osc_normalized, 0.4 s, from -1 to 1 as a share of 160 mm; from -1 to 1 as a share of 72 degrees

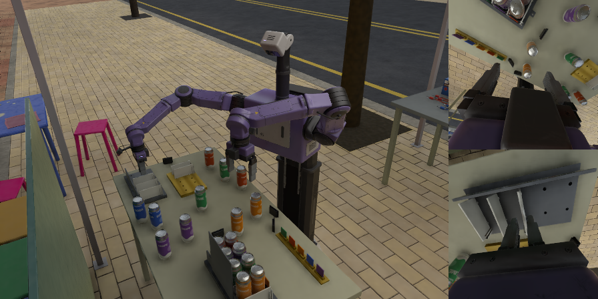R 539 -495 102, 0 0 -100, -35 -94 0, 20. L 503 139 331, 0 0 -100, 0 -100 0, 94. Base. Camera 1323 878 1057, -62 -62 -49, -68 73 -6

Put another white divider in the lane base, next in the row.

[-0.514, 0.278, 0.004, 0.000, 0.000, 0.000, 0.57, 0.000, 0.000, 0.000, 0.000, 0.000, 0.000, -1.00, 0.000, 0.000, 0.000]
